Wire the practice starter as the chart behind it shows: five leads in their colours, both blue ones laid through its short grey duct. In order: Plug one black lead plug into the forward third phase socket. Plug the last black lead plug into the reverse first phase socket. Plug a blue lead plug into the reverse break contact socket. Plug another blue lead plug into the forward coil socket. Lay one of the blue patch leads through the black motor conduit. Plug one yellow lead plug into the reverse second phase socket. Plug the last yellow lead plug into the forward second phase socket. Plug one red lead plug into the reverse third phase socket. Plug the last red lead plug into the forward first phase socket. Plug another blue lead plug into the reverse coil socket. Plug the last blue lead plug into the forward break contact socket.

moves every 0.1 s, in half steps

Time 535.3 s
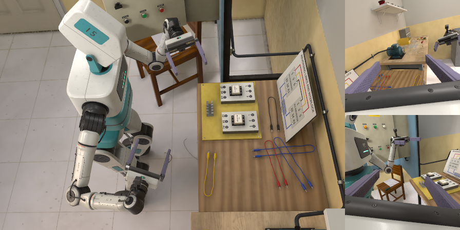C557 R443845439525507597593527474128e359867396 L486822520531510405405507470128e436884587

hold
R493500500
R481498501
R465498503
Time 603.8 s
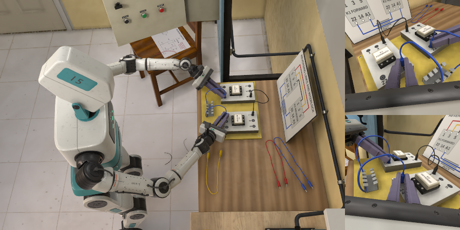C557 R525910513549529582586500449011e445873402 L526911542573553456449500414011e402869571

hold
R499524498
R500516500
R500506500
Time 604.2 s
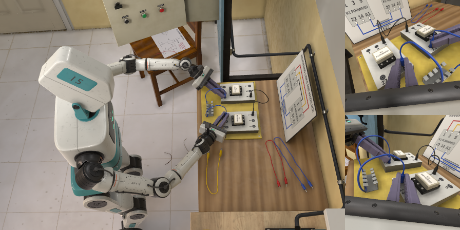C557 R525910513549530582586500449011e446872402 L526911542573553456448500414011e402869571

R501498502
R501496502
hold
hold
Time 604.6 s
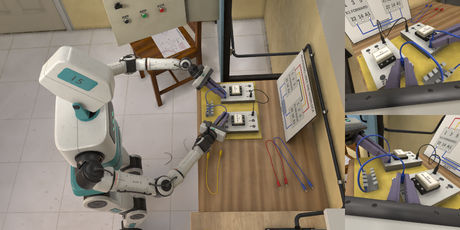C557 R526910513548532582586501449011e448868401 L526911542572553456448500414011e402869571

R500496500502502499510 L498496501499500498510
hold
R500496500500500500500
hold
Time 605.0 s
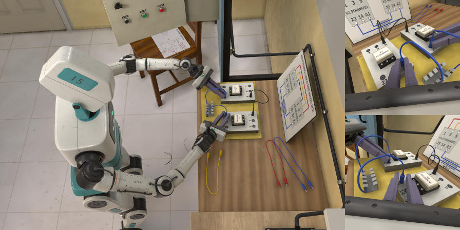C557 R526909513548532582586501449021e449868401 L526911542572553456448500414011e402869571

hold
hold
hold
hold
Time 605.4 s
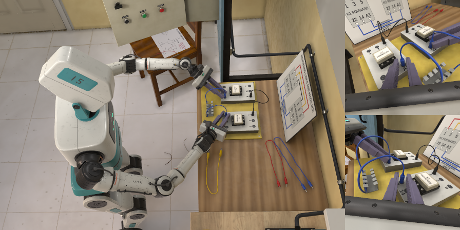C557 R526909513548532582586501449021e449867401 L525910542573553456448500414021e401869571

hold
hold
hold
L502502499
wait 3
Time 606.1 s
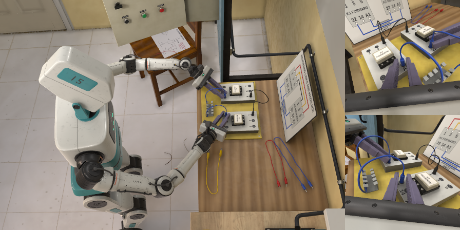C557 R526909513548532582586501449021e449868401 L526910542573553456448500414021e402869571

L499500498e499510491
Le499520481
Le500526476
Le501526474
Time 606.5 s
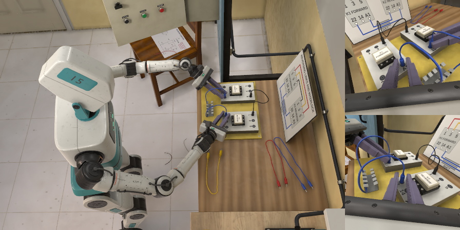C557 R525909513548532582586501449021e449868401 L525910541573553456448500414021e401873567

Le501524474
hold
hold
hold
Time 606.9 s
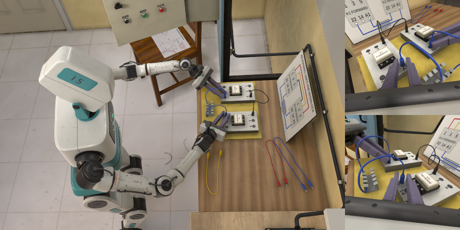C557 R526909513548532582586501449021e449868401 L525910541573553456448500414021e402876564

R496496495500500500507 L495496504500500500507
R492494489 L489490508
R485490479e494508468 L479484513
R479484471e473534460 L472478516
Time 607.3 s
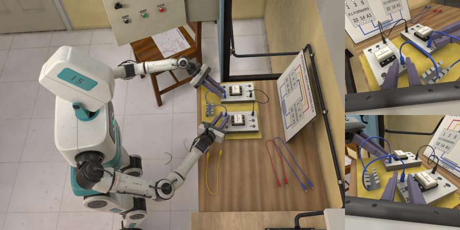C557 R523908510548532582586501449028e449867396 L522908543573553456448500414021e399875566

R471480464e461546454 L461472521
R463478460e458544449 L449468525
R455476459e455540449 L438464528500500500500
R446474460 L432462525e434486536
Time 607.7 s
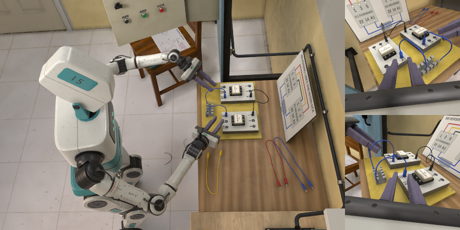C557 R514903501548532582586501449028e440877386 L510900549573553456449500414028e388873574

R438478473 L431466511500496500500e431486531
R436482490 L435472493500494500500e430486526
R436488507 L442478475500492500500e440486519
R438492520 L451484464498488501500e448492511
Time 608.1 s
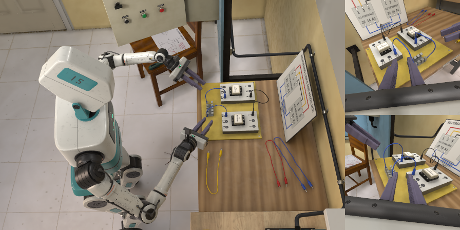C557 R500899499548532582586501449028e429884380 L496894546575553461454500411028e373870579

R455500530 L474496462498490501500
R480506537 L499508468500494500500
R505512541 L520518473
R518514539 L532522479
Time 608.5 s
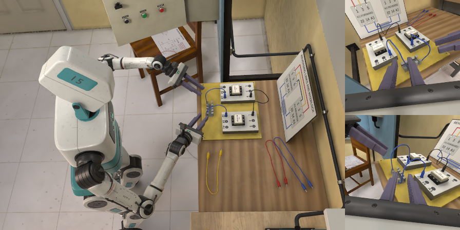C557 R497901507548532582586501449028e425889387 L497896539577553464458500409028e371873577

R520512535 L531522485
R516512528 L527520486
R511508519 L520514490
R508504511 L511508495
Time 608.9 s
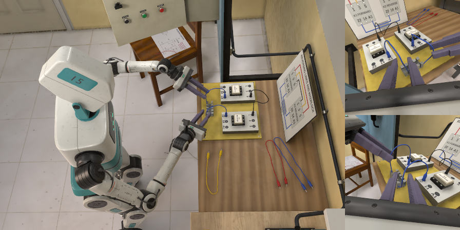C557 R501903512548532582586501449028e428888393 L502900537577553464458500409028e377876574

R505504506 L506504498
hold
L500500500
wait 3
R500500500500500500472 L500500500500500500472
hold
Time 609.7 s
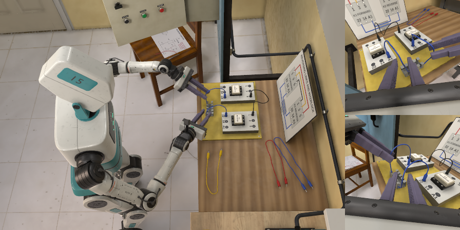C557 R501903513548532582586501449028e429887394 L503900537577553464458500409028e378876573

hold
hold
hold
hold
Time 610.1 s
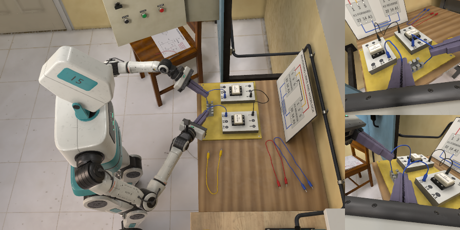C557 R501903513548532582586501449003e429887394 L503900537577553464458500409002e378876573

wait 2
L503500500
R499504498 L510502500
R500508497 L518506501
R502510496 L525508504
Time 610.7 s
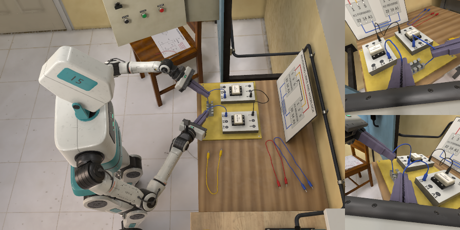C557 R501904513548532582586501449003e428887394 L505901537577553464458500409002e380877573

R504512495 L527510503
R504514495 L524512505
R504516495 L514516512
R504516495 L503522518
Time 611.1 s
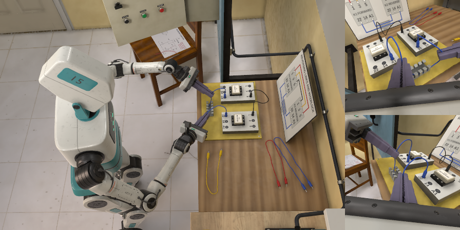C557 R502907512548532582586501449003e429887393 L510904538577553464458500409002e384877571

R505518494 L495528521
R508520494 L493530525
R508518494 L494528519
R508518497 L496526515
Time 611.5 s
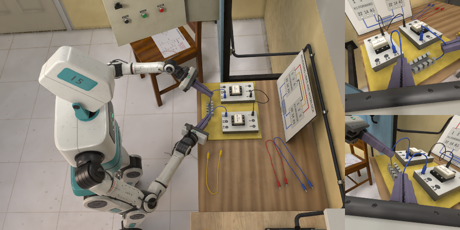C557 R503911510548532582586501449003e429887392 L509910543577553464457500409002e382878571

R510518500 L499524513
R514516502 L503522508
R520512503 L513516501
R526506506 L521508495
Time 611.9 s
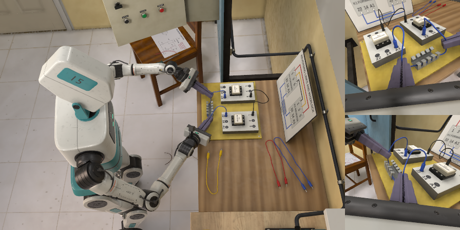C557 R506914511548532582586501449003e432885393 L510914545577553464458500409002e383879570

R529504509 L524504492
R529500509 L522502493
R522500506 L518500494
R514500505 L510500497
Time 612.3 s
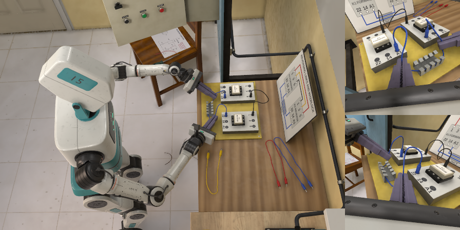C557 R512915512548532582586501449003e438880396 L514915543577553464458500409002e388879568

L504500499
R502500499
hold
hold
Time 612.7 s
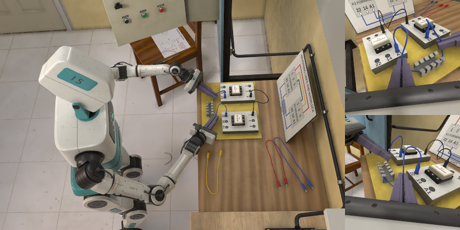C557 R513914513548532582586501449003e439879396 L515915543577553464458500409002e388879568

R500500500500500500518 L500500500500500500518
hold
hold
hold
hold
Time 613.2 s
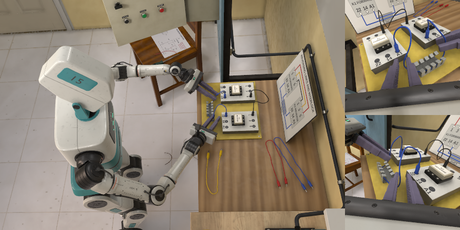C557 R513914513548532582586501449021e439879396 L515915543577553464458500409020e388879568

hold
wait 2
R494494492 L497498502
R486486481 L492494503
R478468467 L485486506
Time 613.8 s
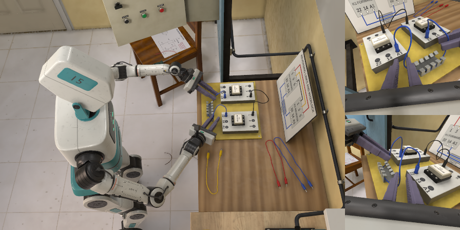C557 R512913511548532582586501449021e437880394 L514915543577553464458500409020e387879568

R475450456e478510447 L480480510
R474438454504502509500e484504447 L474476512
R478438457507506522500e485502456 L474472512
R483454460511512539500e489502471 L477468512
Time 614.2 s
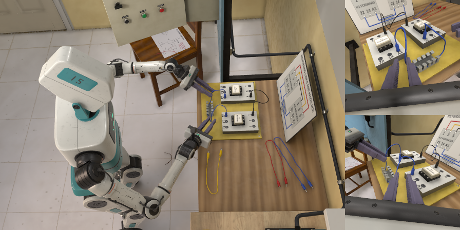C557 R506901500547534581584509447021e433882383 L509909546577553464458500409020e382877572

R490472463516518553500e493502483 L481464511
R493488463519522563500 L483462507
R493496463519526570500 L488460504
R493500463519530573500 L494460505
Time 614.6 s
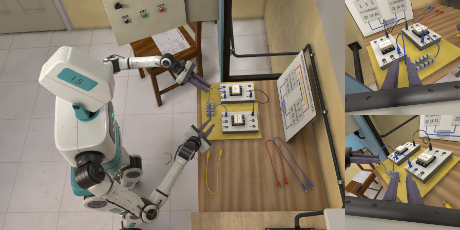C557 R505897492542545579560551439021e431883381 L505901548577553464458500409020e379873576

R492502461517532571500 L498464504
R492504461516534570500 L510470503
R494506462513538569500 L522474499
R494508462511540569500 L530480498
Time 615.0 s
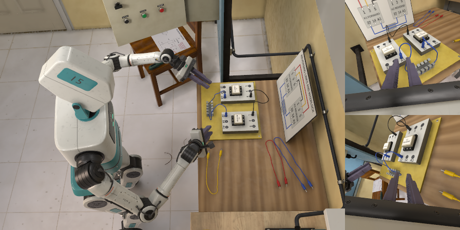C557 R503898483535557575507578438021e430885382 L507894548577553464458500409020e381871578

R493508460510542567500 L538486497
R493508460510544567500 L542488497
R493510460508546566500 L542492497
R493512460504548564500 L543494498
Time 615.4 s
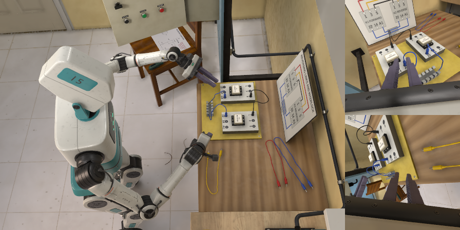C557 R501900474526568569448570451021e431885385 L516891548577553464457500410020e391871575

R493514460503550562500 L544496495
R493516460502552560500 L544496495
R493518460501552559500 L542500497
R493520460498554558500 L542504497
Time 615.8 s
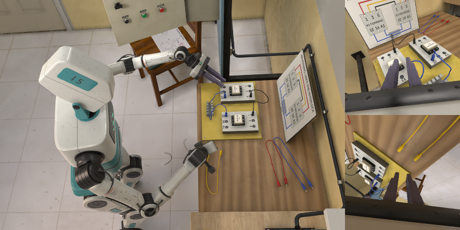C557 R500903465517577561409536481021e432884387 L526890547577553464457500410020e400870571

R493520463496552552500 L542506497
R495524469496542542500 L539506499
R496526478497532530500 L532506499
R498522487497518517500 L523504498
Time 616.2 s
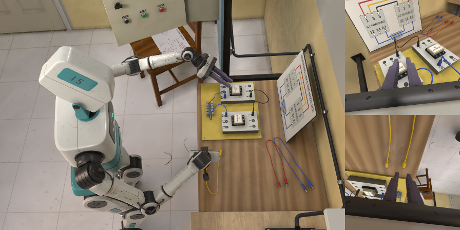C557 R499908458510583555401504512021e432884390 L534892546577553464457500410020e408868566

R499514496499508508500 L514502499
R500508500
hold
hold
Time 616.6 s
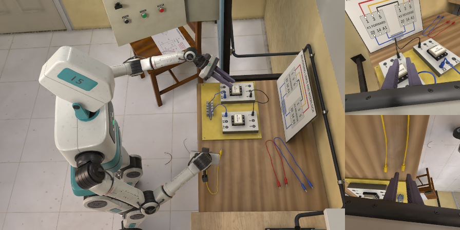C557 R499910458509584554401500516021e432884390 L536892546577553464457500409020e410868565

hold
R500506503
R501514504500498500500
R501526509
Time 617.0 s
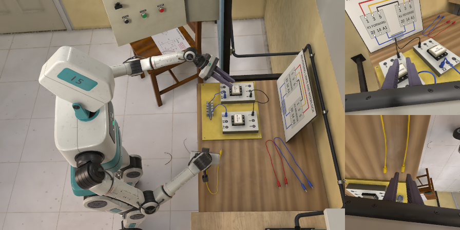C557 R499912458508584554401500515021e432885390 L536892546577553464458500409020e410868565

R502536513500498500500
R503536510
R503532508
R501526504
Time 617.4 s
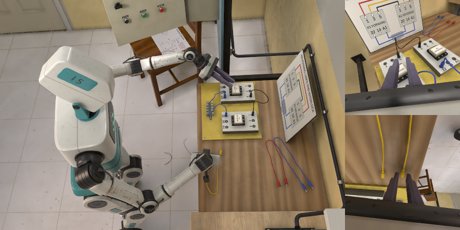C557 R499920461508584554401500514021e431886391 L536892546577553464458500409020e410868565

R501522502
R500514500
R500508500
R500504500
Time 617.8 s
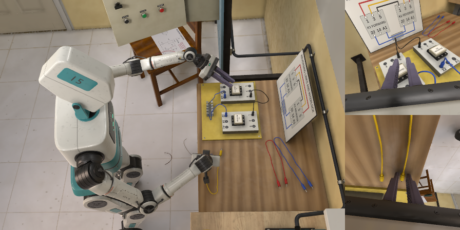C557 R499922461508584554401500515020e430886391 L536892546577553464458500409020e410868565

hold
R500504500500500500500
hold
R500504500500500500480
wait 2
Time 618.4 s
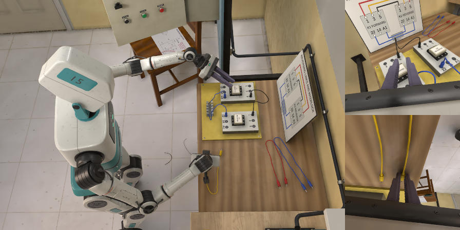C557 R499922461508584554401500514011e430886391 L536892546577553464458500409020e410868565

hold
hold
hold
R500496500 L496498495500500500510
R501482502 L493494488
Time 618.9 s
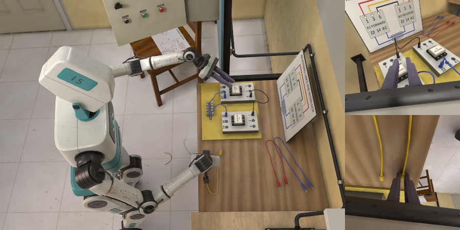C557 R499922461508584554401500515010e430886391 L535892545577553464458500409020e410868566

R508452507502500499500 L485488476501502502500
R514426512504500499500 L477482465502502503500
R524400522507500500500e539470523 L470482455504502505500e488508501
R534382532510500497500e549458533 L468482449502502506500
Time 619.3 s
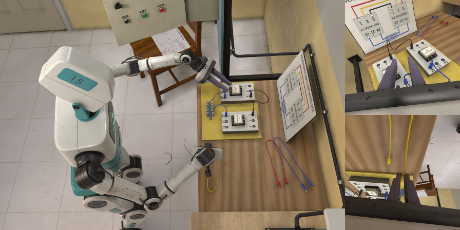C557 R503903465509581558401500515010e435882394 L530888537575556464456500410030e407869567

R541374539513500498500e556446536 L467484448501502504500
R545370541516502498500e559438536 L464486447502502506500
R547368540515502497500e555434534 L463492446502504506500
R542368537515502497500e549430533 L464494444504504505500
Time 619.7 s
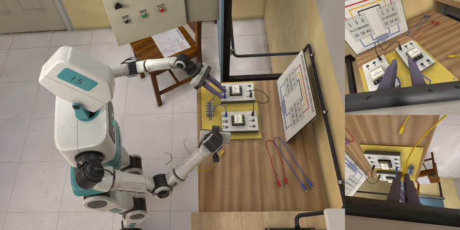C557 R513874474511574566401500515010e448869402 L522885525572559464455500411030e405871567

R531368529515502497500 L464500444504504505500
R524372520516502495500 L463504443502504506500
R514384509516502495500 L464508444502502506500
R506398501515502497500 L466512446502502506500
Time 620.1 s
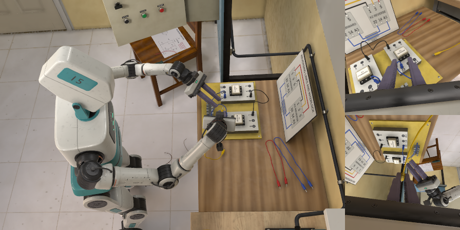C557 R517847477513566574401501517010e456854406 L514887513569563464454500411030e405873565

R499412498515502497500 L466516446502504506500
R500424497516502498500e508478507 L466520446
R500430497516502498500 L467524448502502503500
R500432497515502497500 L467528448504502505500
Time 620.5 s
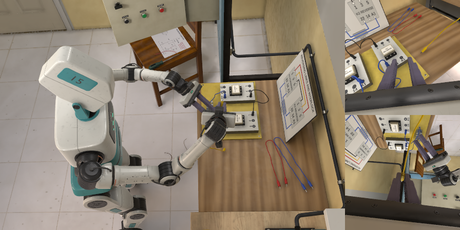C557 R517830477515557581402500518010e458848407 L507891501566566464452501412030e404876562

R500432497515500497500 L468530449502504506500
R500434497515500497500 L467534452502504506500
R500446497513502498500 L469536454
R500462497512502499500 L469538454502502503500
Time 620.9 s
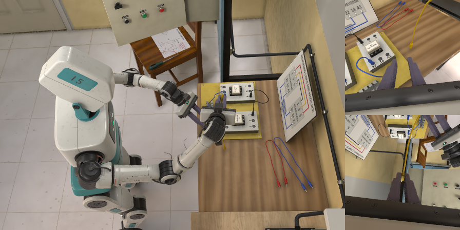C557 R517817476517548586402500519010e460844407 L500899490563569464450500413030e403880558

R499480498 L471538454504502505500
R500496500503500498500 L474540457502502506500
R500506500502500499500 L474538462501502504500
R500512500 L476534468501502502500
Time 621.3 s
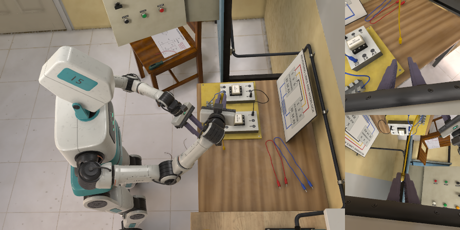C557 R517816476517545587402500519010e459844407 L494907481560571464449500414030e401884553

R500510500 L485522476501502502500
R500506500 L492514486
L496506495
hold
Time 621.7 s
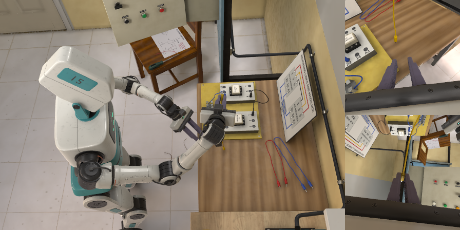C557 R517818476517545587402500519010e459845407 L493910478560572464448500414030e400886551

hold
L500500500
L502500499
L512502496503504498500
L527504493508510497500
L549508489511518495500
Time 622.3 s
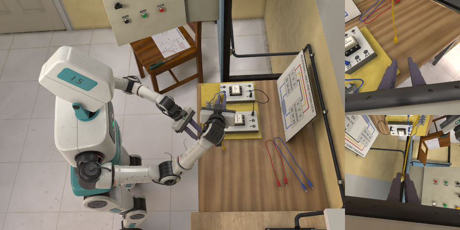C557 R517818476517546587402500519010e459845407 L495910477559572464445503416030e403885550

L567510483516526491500
L570512481519526491500
L566512479516524491500
R500500500 L552514479510516493500
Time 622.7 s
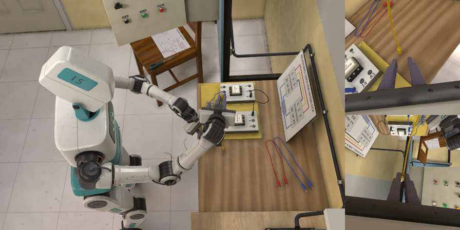C557 R517818476518546587402500519010e459845407 L510913473557573462431516429030e415879545

L537516480505506496500
L527516480
L523516481500500500500
L517512485
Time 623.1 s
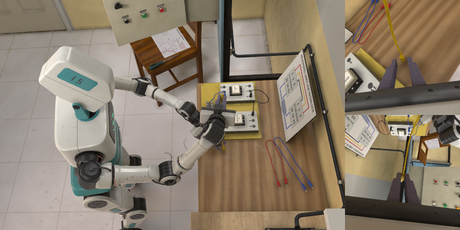C557 R517818476517546587402500519010e459845407 L517917469556573462429519432030e420877539

L509508491
L505504496
L502500499
hold
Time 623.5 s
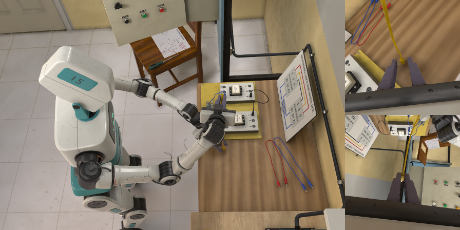C557 R517818476517545587402500519010e459845407 L519918468556573462429519432030e421877538

hold
hold
hold
L500500500500500500470
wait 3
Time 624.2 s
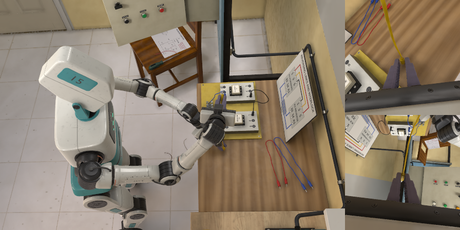C557 R517818476517545587402500519010e459845407 L519918468556573462429519432011e421877538

hold
hold
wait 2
R502504499497496492500 L500494500
R506508498495492484500 L501486502
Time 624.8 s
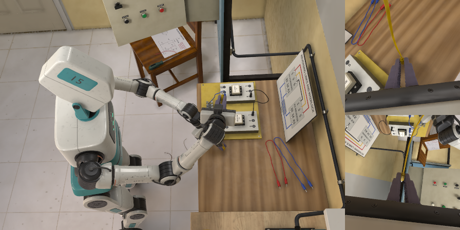C557 R517818476517546587402505517010e459845406 L519917468556573462429519432011e421877538

R509514496492486469500e499506498 L505472506500496500500
R514522495489480454500 L508462511498492501500
R517528493485474442500 L515454521498488504500
R520532490480470435500 L518450529498486504500
